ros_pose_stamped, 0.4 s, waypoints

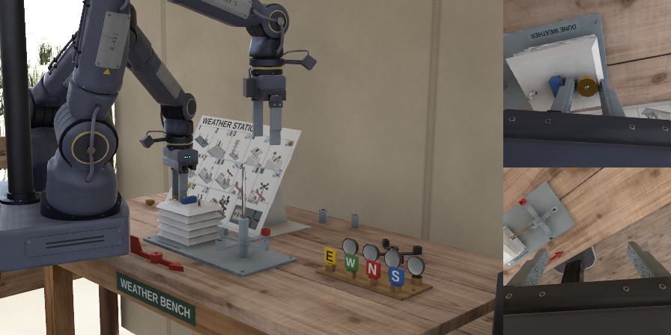R 401 -300 315, 0 0 -100, -21 -98 0, 110. L 371 92 111, 0 0 -100, 2 100 0, 34. Base. Camera -310 -1598 533, 45 87 -19, 89 -46 0
right_pose: {position: {x: 0.4010, y: -0.3004, z: 0.3149}, orientation: {x: 0.995, y: -0.104, z: 0.000, w: 0.001}}
right_gripper: {position: 0.1100}
left_pose: {position: {x: 0.3707, y: 0.0923, z: 0.1108}, orientation: {x: -0.010, y: -1.000, z: 0.001, w: 0.002}}
left_gripper: {position: 0.0340}
base: {forward: 0.0000, left: 0.0000, turn_left: 0.000}

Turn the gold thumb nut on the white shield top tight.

right_pose: {position: {x: 0.4010, y: -0.2997, z: 0.3151}, orientation: {x: 0.994, y: -0.106, z: -0.002, w: -0.003}}
left_pose: {position: {x: 0.3703, y: 0.0931, z: 0.1103}, orientation: {x: -0.010, y: -1.000, z: 0.000, w: 0.003}}
left_gripper: {position: 0.0000}
base: {forward: -0.0001, left: 0.0001, turn_left: 0.000}
